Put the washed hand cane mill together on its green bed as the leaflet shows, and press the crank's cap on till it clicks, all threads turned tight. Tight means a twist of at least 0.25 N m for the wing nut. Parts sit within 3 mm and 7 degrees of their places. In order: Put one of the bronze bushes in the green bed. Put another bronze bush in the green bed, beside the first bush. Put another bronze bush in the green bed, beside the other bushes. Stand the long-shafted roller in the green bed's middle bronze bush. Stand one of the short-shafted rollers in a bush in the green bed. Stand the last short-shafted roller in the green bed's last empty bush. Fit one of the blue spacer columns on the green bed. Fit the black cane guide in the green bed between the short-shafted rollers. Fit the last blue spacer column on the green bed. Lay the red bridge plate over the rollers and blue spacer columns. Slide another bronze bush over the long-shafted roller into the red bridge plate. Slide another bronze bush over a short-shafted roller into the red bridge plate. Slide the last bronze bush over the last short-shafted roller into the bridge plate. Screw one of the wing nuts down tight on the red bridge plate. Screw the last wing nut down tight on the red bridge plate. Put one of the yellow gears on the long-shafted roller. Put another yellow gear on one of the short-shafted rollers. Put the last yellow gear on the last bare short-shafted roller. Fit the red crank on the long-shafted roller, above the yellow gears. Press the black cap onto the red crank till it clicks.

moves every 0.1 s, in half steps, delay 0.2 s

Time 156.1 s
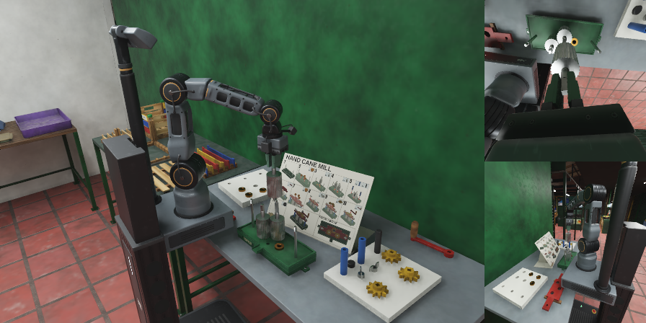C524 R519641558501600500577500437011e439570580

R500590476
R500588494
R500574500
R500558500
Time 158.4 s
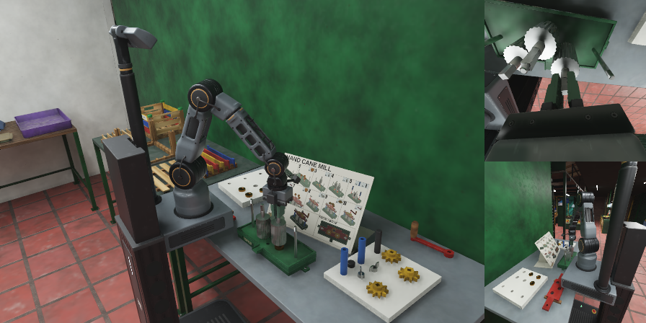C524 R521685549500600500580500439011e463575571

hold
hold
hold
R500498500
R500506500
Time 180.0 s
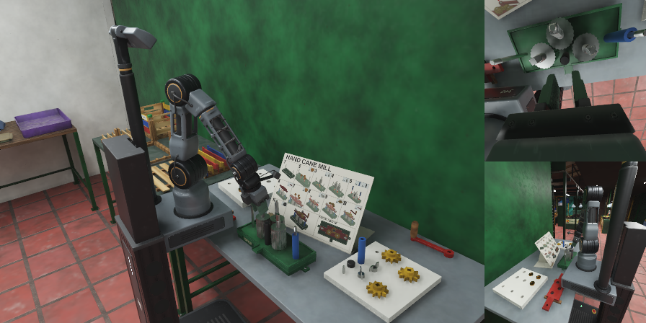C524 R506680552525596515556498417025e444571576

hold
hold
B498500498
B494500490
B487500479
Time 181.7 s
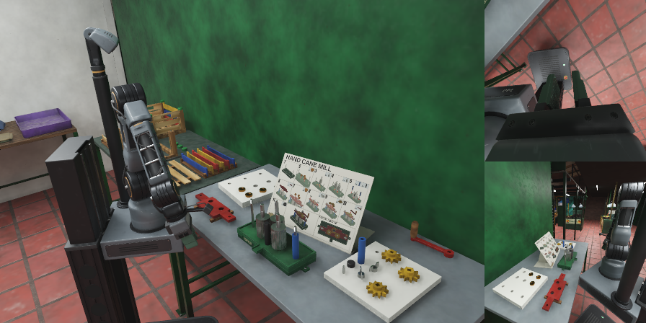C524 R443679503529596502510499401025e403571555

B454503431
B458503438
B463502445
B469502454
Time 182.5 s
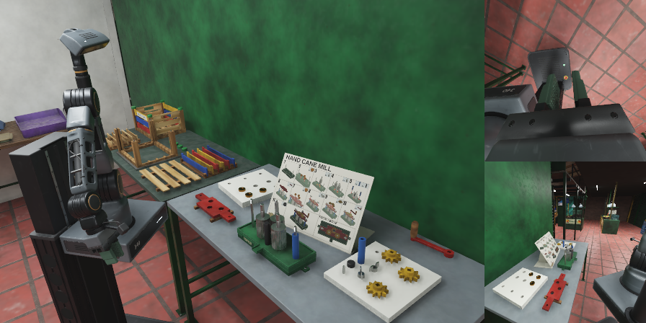C524 R388679490528596492476499403025e365571553

R502500500 B508501495
B518501490
B528500482
B538500474
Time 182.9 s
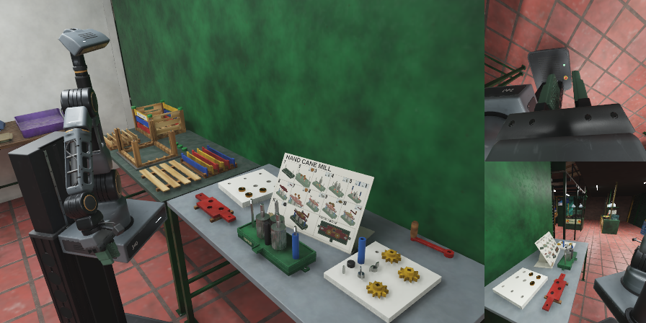C524 R387679489528596491475499403025e364571552

B547499469
B555499467
B561498463
B566498462
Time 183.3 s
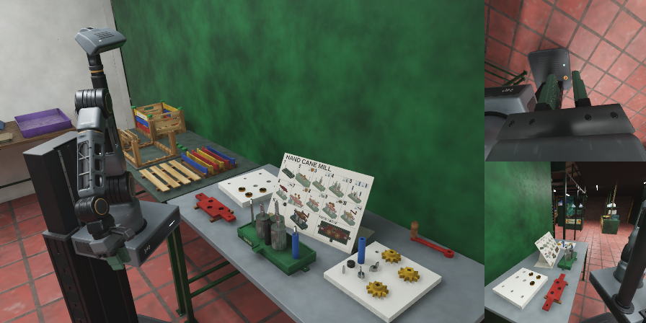C524 R398679481528596490469499405025e377571547

B569497460
B570497460
B570497460
B568497463
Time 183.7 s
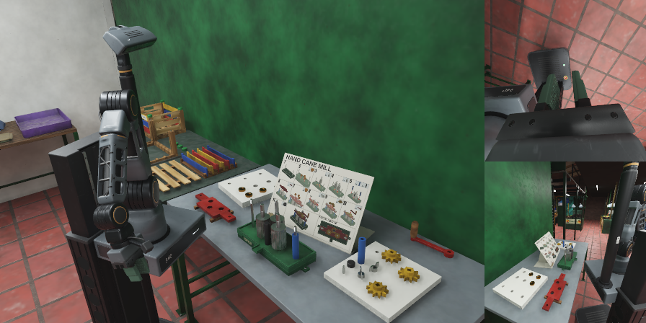C524 R415679466526596487459499409025e401571535

B564497465
B559497469
B553498474
B545498479
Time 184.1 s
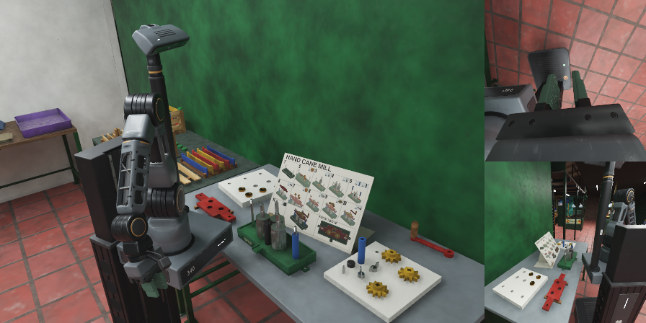C524 R431679450525596484450499414025e424571519

B535498483
B525499488
B515499495
B506499501
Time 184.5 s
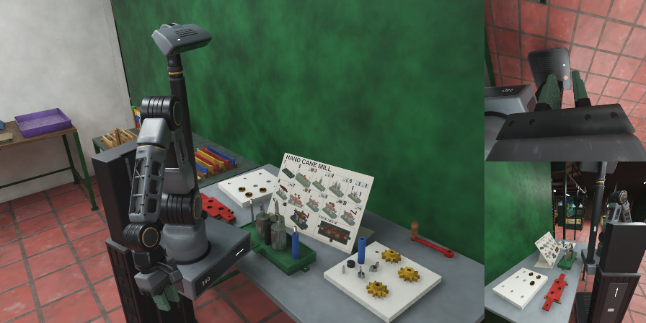C524 R440679439523596483444499417025e439571507

B500499507
B499499517
B500499527
R504500500 B500499537
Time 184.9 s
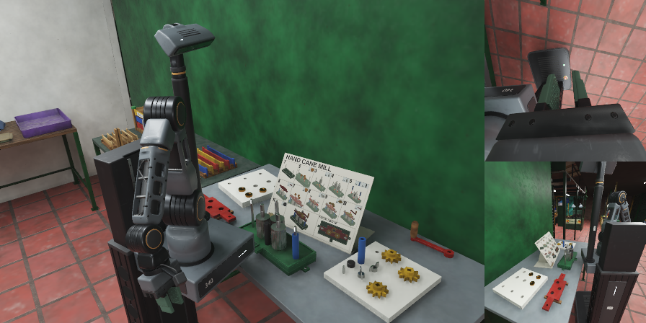C524 R442679438524596483445499417025e442571505

R503500501 B500499546
B500499554
B500499562
B500499568
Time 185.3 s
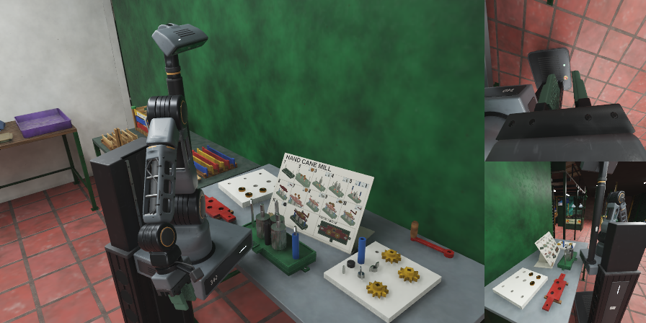C524 R452679440526596486455499411025e443571506

B500499574
B500499578
R502500500 B500499581
B500499583
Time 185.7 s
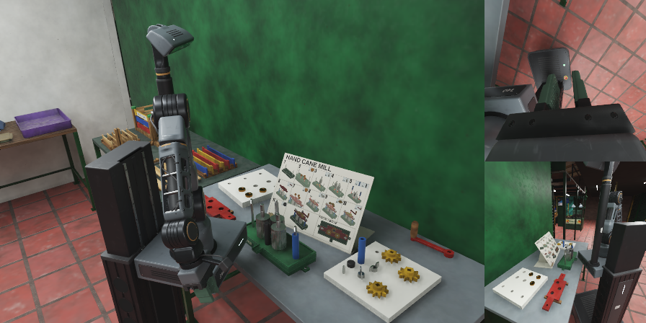C524 R468679445528596491474499404025e446571509

B500499584
B501499584
B501499582
B501499579
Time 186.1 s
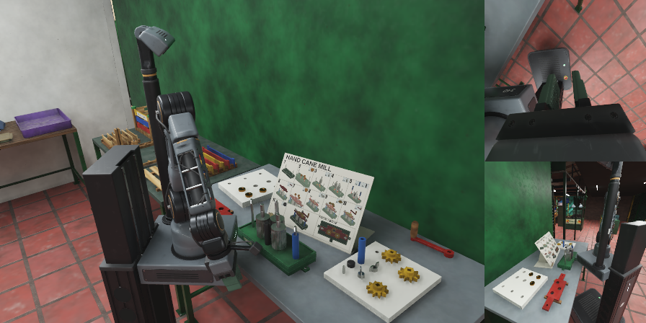C524 R485679457529596498498499400025e448571513

B500499575
B501499569
B501499562
B501499554
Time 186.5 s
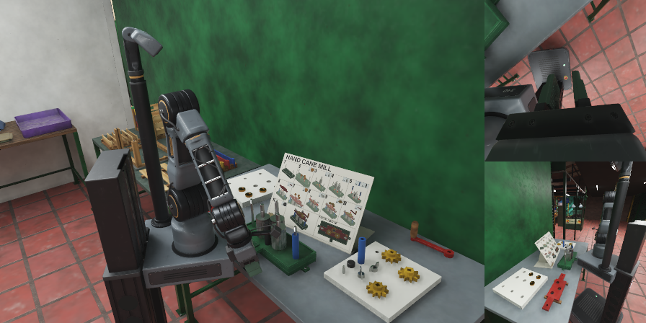C524 R498679470529596505520499402025e449571517

B500499546
R498500499 B501499537
B501499528
B501499518
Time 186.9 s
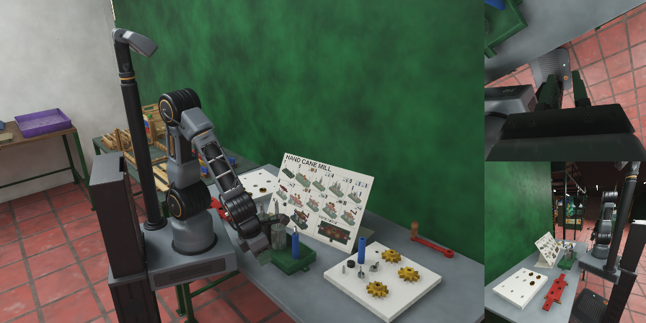C524 R504679480528596509534499406025e450571520

B500499508
R499500497
hold
hold
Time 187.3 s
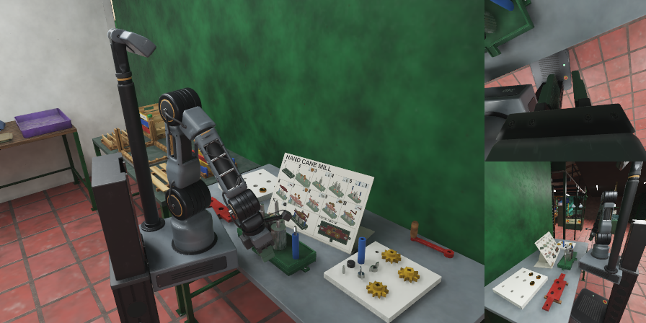C524 R506679485527596510539499408025e450571521

hold
R514502508499498502500 B500500500
R532506516498498503503
R556510528497496505500
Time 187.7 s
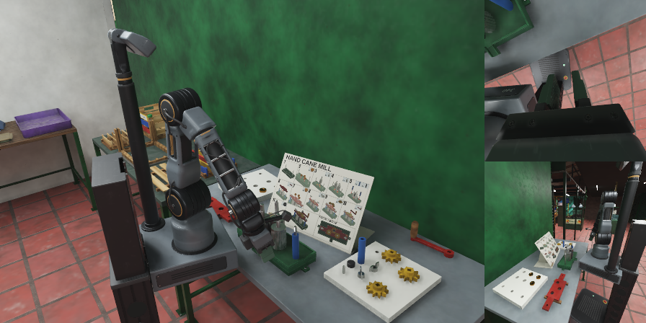C524 R506679484527596510539499408025e450571521

R572512535497496505500
R586514543496494507500
R592514544495494509500
R596514546497494510500
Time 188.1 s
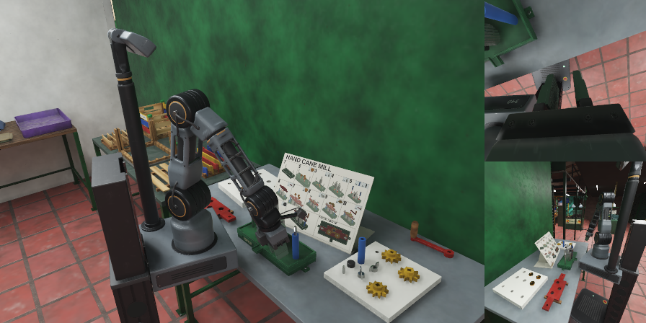C524 R519682491523597509542498409028e456572518

R596514546498494508504
R596516546496494507500
R596516546496492507500
R597514547496492507500
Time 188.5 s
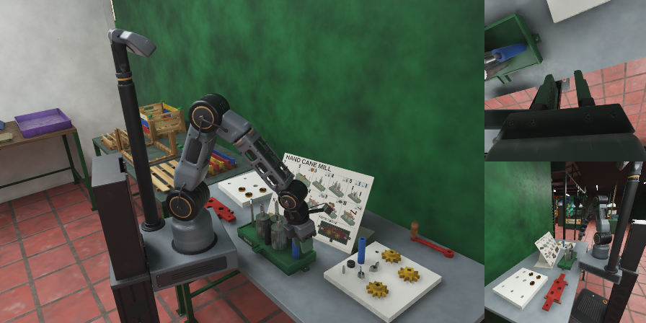C524 R539685501516598507546499411032e471575516

R597514547496494507503
R597516547495494509500
R596516546495494509500
R596516546496494507500
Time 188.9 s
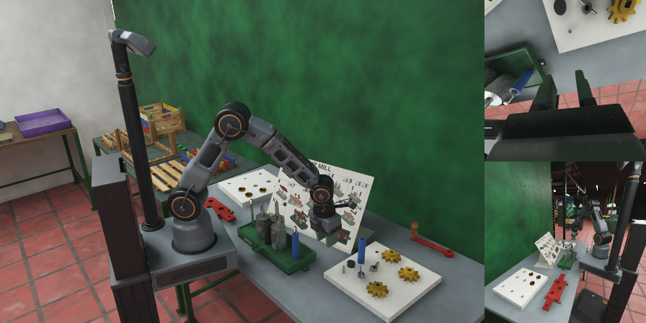C524 R559688511510599504550499414035e487583518

R596514546498494508503
R590514543498494508500
R581514540496494507500
R557514529
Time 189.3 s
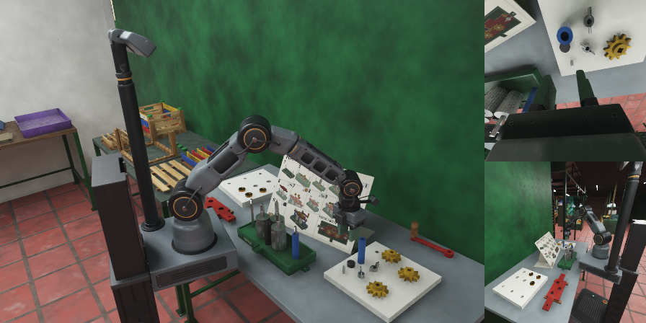C524 R579692521503600502554500416038e503596523

R534516517499498502500
R515510506
hold
hold
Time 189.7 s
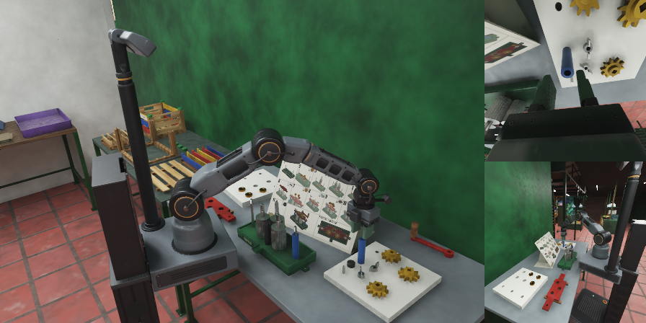C524 R590695526499600500556500417038e512608526

hold
hold
R502512497
R503524495
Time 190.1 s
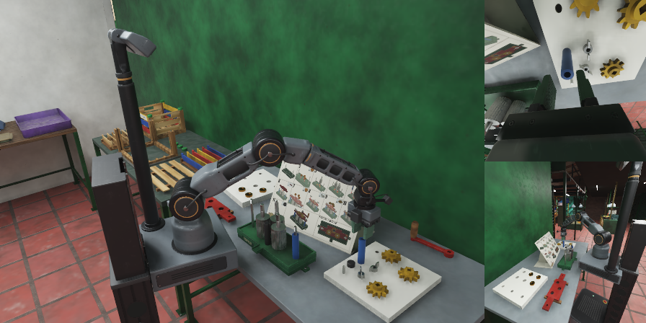C524 R590695526500600500556500417038e513609526

R503536495
R502538497
R499534497
R500524500
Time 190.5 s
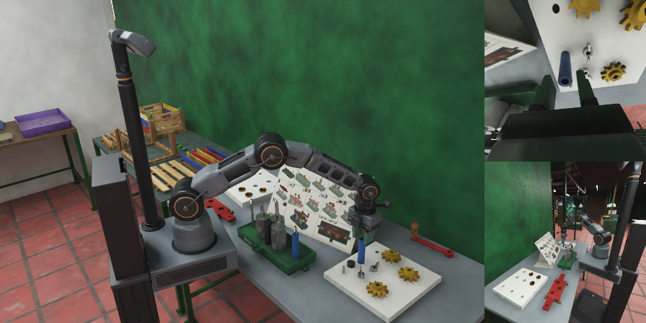C524 R590700525500600500556500417038e514612526

R500514500
hold
hold
R500498500500500500474
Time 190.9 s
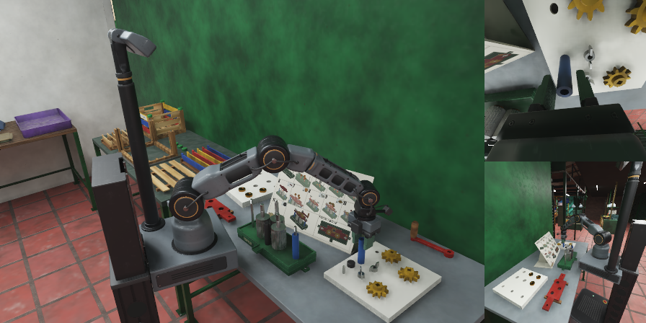C524 R590705525500600500556500417038e515614526

hold
hold
hold
hold
hold
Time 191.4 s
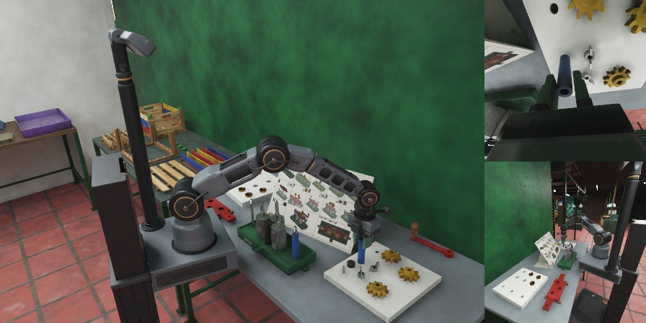C524 R590705525500600500556500417024e515614526

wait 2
R500482500
R500462500
R500442500
R497434501
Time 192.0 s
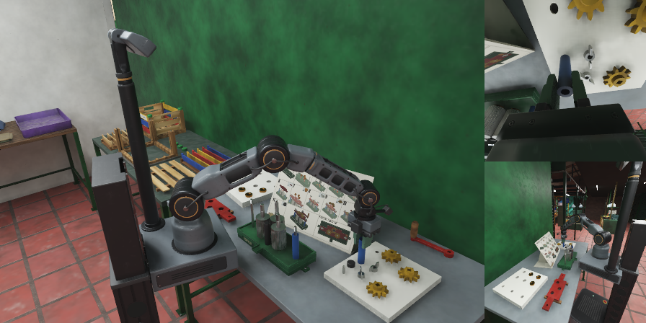C524 R590704525500600500556500417024e515614526

R483432509
R466434522
R443442539
R426450547
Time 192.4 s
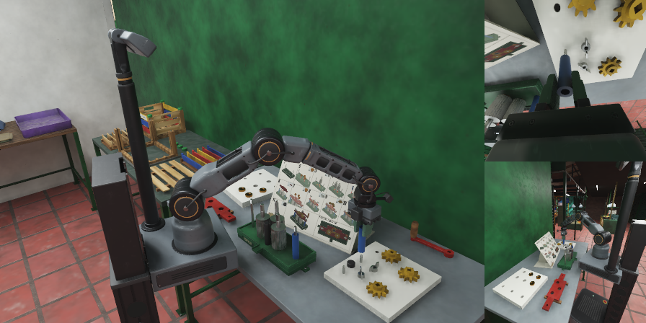C524 R589691526500600500556500417024e511606526

R416456553
R416458553
R418458554
R418456554
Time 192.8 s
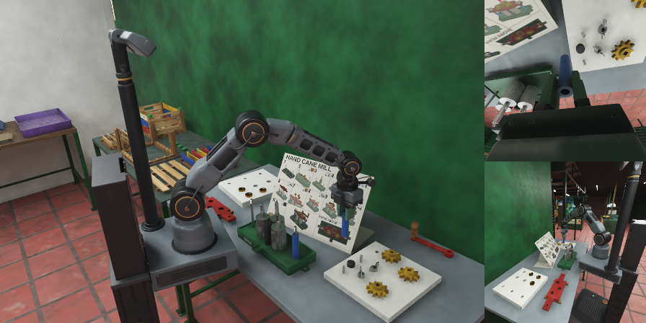C524 R575680535500600500556500417024e499592530

R418456554
R418458554
R418458554
R418458554
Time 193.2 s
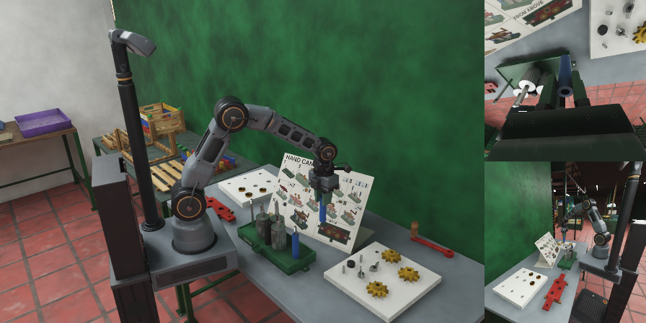C524 R558671547500600500556500417024e483581533

R418456554
R418458554
R416462553
R416470553
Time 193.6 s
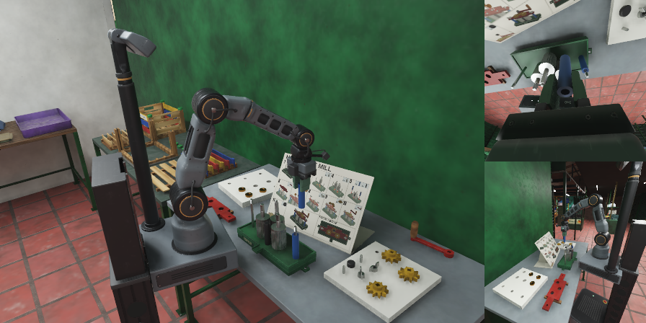C524 R541662558500600500556500417024e468574533

R415490555
R414512556500500500500
R413524558
R414528556
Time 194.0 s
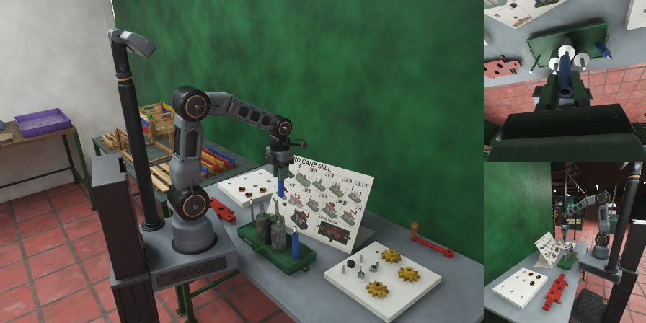C524 R523656569500600500556500417024e455571531

R422528552
R431526548
R450524534
R473522519
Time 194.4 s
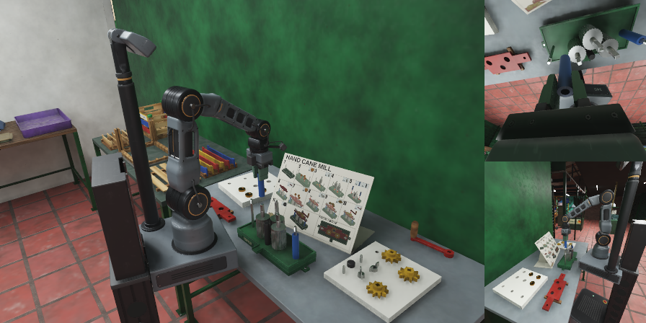C524 R505661581501600500556500417024e450571530

R489516507
hold
hold
hold
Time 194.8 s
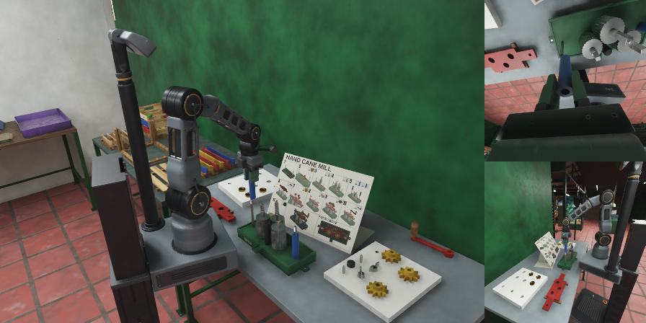C524 R498666586500600500556500417024e450571531

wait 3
R497504505
R494510510499500502500
R494516510
R497516505
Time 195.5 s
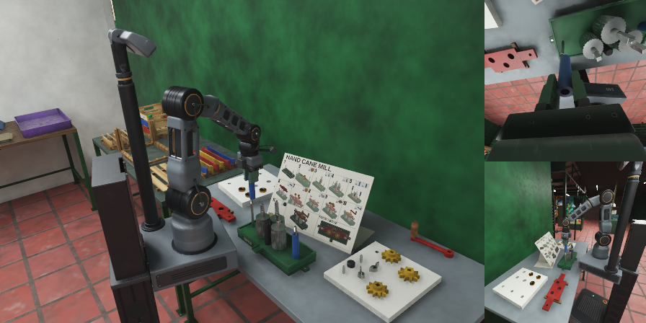C524 R498666587500600500556500417024e450571532

hold
hold
R500500500
hold
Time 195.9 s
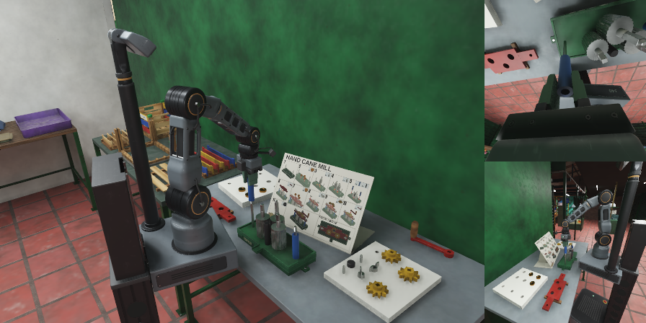C524 R497669588499600500556500417024e452571534

R500502500
R500514500
R500532500
R500550500
R500560500
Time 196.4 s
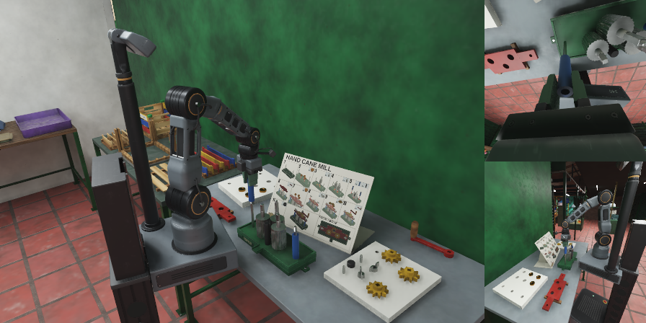C524 R497670588499600500556500417024e452571534

R500566500
R501566498
R500566500
R500564500
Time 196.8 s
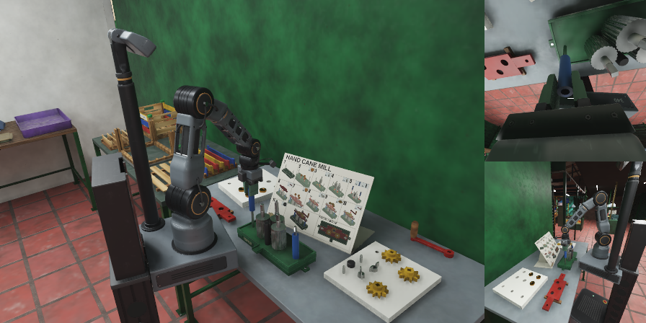C524 R497683588499600500556500417024e458573541

R500558500
R500546500
R500532500
R501520498
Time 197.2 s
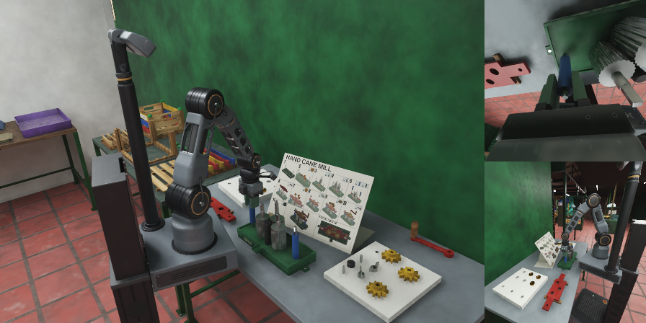C524 R497697588499600500556500417024e465577550

R501510498
hold
hold
R500502500498500499510
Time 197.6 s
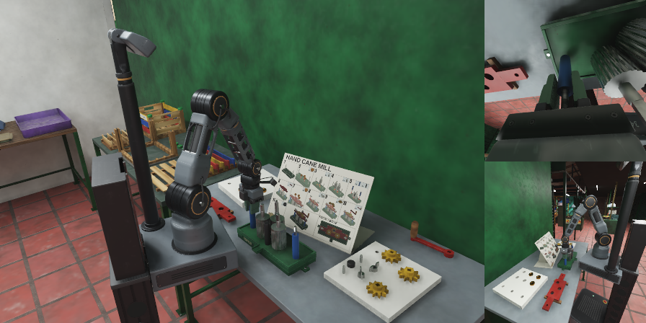C524 R497702588499600500556500417024e468579553

R500502500498500499508
hold
hold
hold
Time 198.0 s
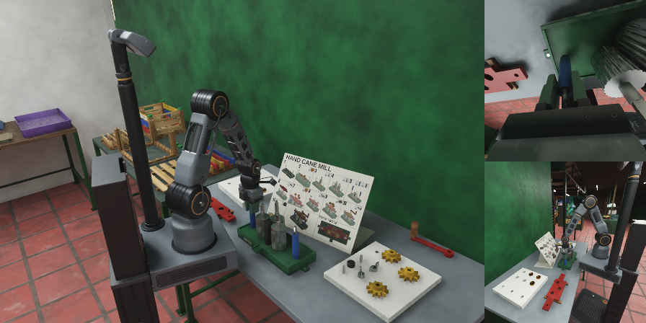C524 R497702588500600500556500417024e468579553

hold
R500492500
R500480500
R500466500
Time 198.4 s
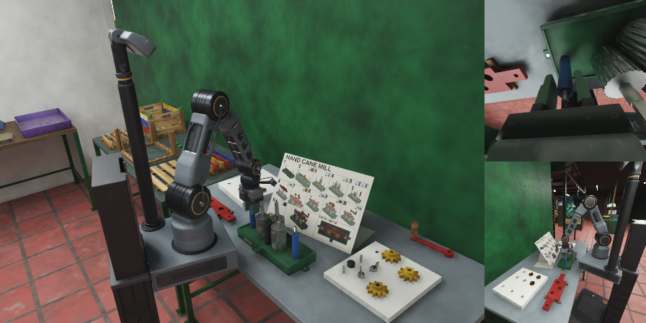C524 R497702588500600499556500417032e468579554

R501456498
R501450498
R500448500
R494448506500494500500
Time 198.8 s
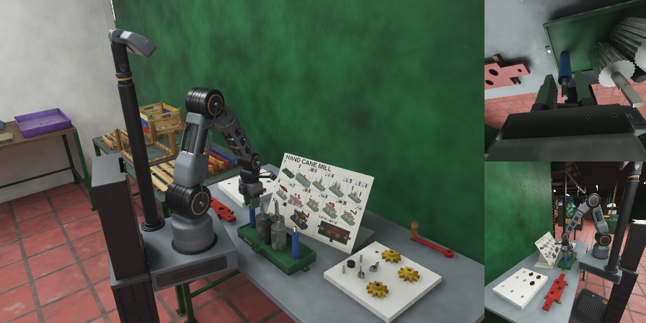C524 R497694588500600499556500417032e465577549

R486454515499488502500
R472468532499472502500
R454488555500454500500
R443506566500444500503
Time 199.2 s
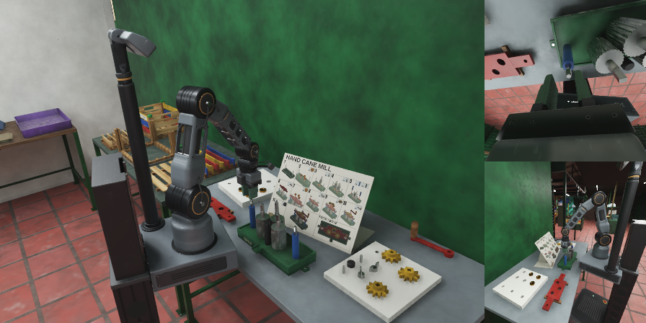C524 R495684590500600499561500421032e459574543

R438518571502444501500
R440526567502444501515
R445534563502442501500
R446540561502440501519
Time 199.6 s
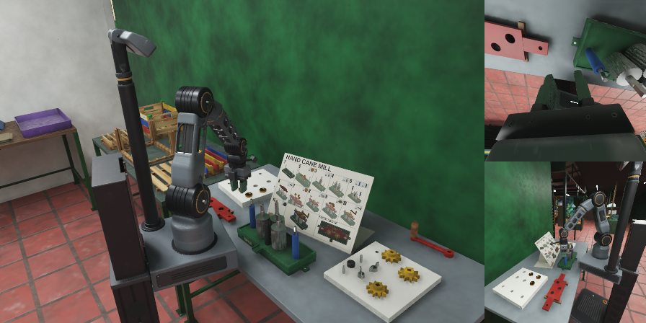C524 R483685604500600499587500451035e457575548

R444546565502440501500
R440550567500440500515
R439552569500440500500
R442550568501440503516
